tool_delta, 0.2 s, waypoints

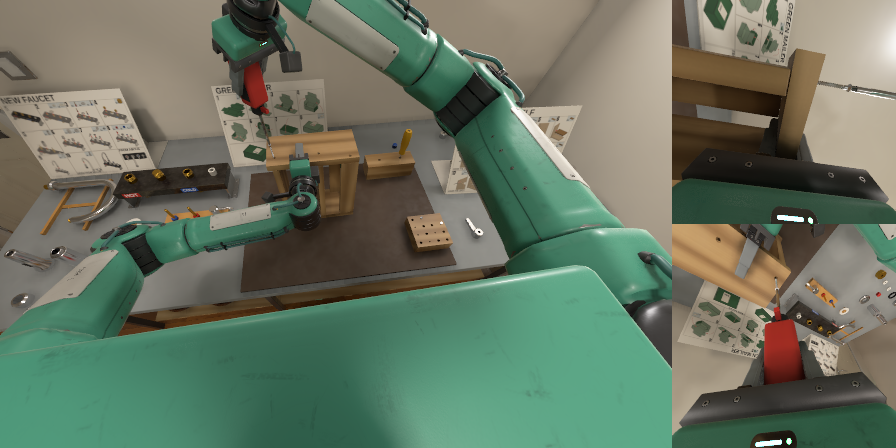R -174 230 472, -41 86 32, -60 1 -80, 42. L -101 430 503, -14 0 99, 0 -100 0, 18. Base. Head -9 58. Camera 706, 0 85 52, 100 0 0

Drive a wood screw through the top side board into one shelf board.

R503500503500500500490 L500501500499500499482 B500500500
